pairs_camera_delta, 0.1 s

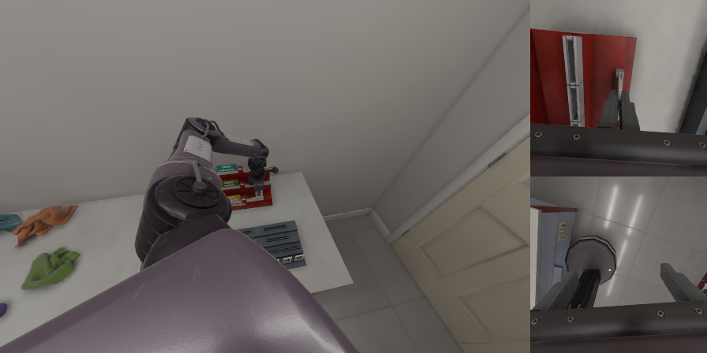R 464 389 175, 0 69 73, 55 61 -58, 110. L -34 83 932, 1 69 73, 15 72 -68, 3. Base. Head 57 46. Camera 839, 0 -69 -73

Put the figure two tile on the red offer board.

R: position x=+0 y=+0 z=+0 rotation rx=+0.1 ry=+0.0 rz=+0.0 | L: position x=-1 y=+7 z=+8 rotation rx=+0.1 ry=+0.0 rz=+0.1 grip=-3 | base forward=+0 left=+0 turn_left=+0.0 | head pan=-0.1 tilt=+0.0
